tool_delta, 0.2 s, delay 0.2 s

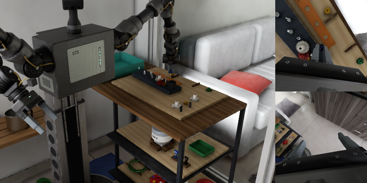R -311 576 936, 68 71 -18, -11 -15 -98, 110. L 232 810 2020, 6 94 33, 99 0 -17, 14. Base. Camera 943, 0 44 90, 100 0 0

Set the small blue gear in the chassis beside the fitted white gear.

R500500500 L511415505512500466486 B500500500
